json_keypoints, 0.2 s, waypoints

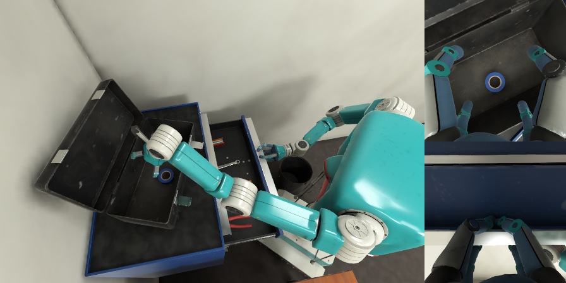R 420 13 62, 71 71 -1, -49 50 71, 18, tips 0 -7 124, 1 0 120, 0 25 121, -25 0 121. L 669 396 376, 51 -1 -86, 60 -71 37, 113, tips 0 63 123, 63 0 123, 0 -63 123, -63 0 123. Camera 285 553 997, 34 -43 -84, -82 -58 -4
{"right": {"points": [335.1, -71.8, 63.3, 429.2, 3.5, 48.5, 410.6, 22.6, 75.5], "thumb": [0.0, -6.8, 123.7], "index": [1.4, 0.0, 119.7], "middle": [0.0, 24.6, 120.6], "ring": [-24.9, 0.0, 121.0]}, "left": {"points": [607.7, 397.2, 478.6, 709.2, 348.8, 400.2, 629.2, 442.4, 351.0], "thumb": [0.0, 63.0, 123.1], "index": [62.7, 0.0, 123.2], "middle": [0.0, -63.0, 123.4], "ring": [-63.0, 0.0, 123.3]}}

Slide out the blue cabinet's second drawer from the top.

{"right": {"points": [298.9, -104.9, 67.6, 389.3, -26.3, 53.7, 377.7, -13.7, 70.7], "thumb": [1.0, 27.3, 92.7], "index": [-32.5, -1.0, 80.8], "middle": [1.0, -12.3, 95.6], "ring": [13.1, -1.0, 95.0]}, "left": {"points": [606.1, 397.3, 479.7, 708.1, 349.0, 401.6, 627.9, 443.0, 352.1], "index": [63.0, 0.0, 123.2], "middle": [0.0, -63.6, 123.3], "ring": [-63.6, 0.0, 123.3]}}
